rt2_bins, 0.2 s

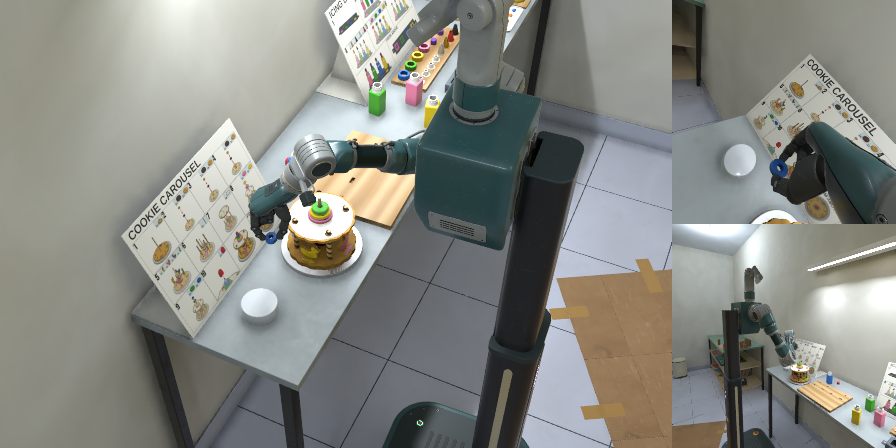R 459 18 194, -3 6 -100, 89 45 0, 12, tips 15 28 124, 15 63 126, 7 45 63, -10 42 56, -21 41 51. Base. Camera -202 1114 1530, 29 -63 -72, -92 -40 -2

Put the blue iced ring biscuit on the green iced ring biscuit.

0 124 93 135 128 128 128 255 128 128 128 128 128 128 128 128 128 128 128 128 128 128 128 128 128 128
